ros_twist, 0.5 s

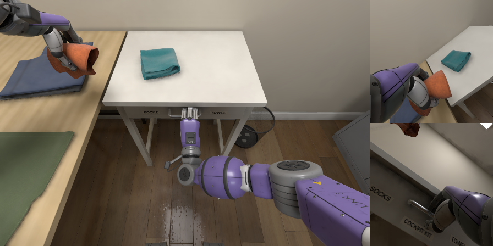R 561 -6 699, 93 0 -37, 37 -1 93, 26, tips 15 26 124, 21 67 126, 4 66 125, -12 68 122. L 549 279 952, 4 0 -100, -100 6 -4, 25, tips 16 -26 124, 21 -68 125, 4 -64 126, -13 -61 122. Base. Head 0 56. Camera 179 0 1216, 56 0 -83, 0 -100 0

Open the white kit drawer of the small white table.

right_twist: {linear: {x: 0.000, y: 0.000, z: 0.000}, angular: {x: 0.00, y: 0.00, z: 0.00}}
right_gripper: {position: 0.009}
right_thumb: {thumb_x: 0.000, thumb_y: 0.009, thumb_z: 0.000}
right_index: {index_x: 0.000, index_y: -0.017, index_z: 0.000}
right_middle: {middle_x: 0.000, middle_y: -0.016, middle_z: 0.000}
right_ring: {ring_x: 0.000, ring_y: -0.018, ring_z: 0.000}
left_twist: {linear: {x: 0.000, y: 0.000, z: 0.000}, angular: {x: 0.00, y: 0.00, z: 0.00}}
left_gripper: {position: 0.022}
left_thumb: {thumb_x: 0.000, thumb_y: 0.000, thumb_z: 0.000}
left_index: {index_x: 0.000, index_y: 0.000, index_z: 0.000}
left_middle: {middle_x: 0.000, middle_y: 0.000, middle_z: 0.000}
left_ring: {ring_x: 0.000, ring_y: 0.000, ring_z: 0.000}
cmd_vel: {linear: {x: 0.000, y: 0.000}, angular: {z: 0.000}}
head: {pan: 0.00, tilt: 0.00}
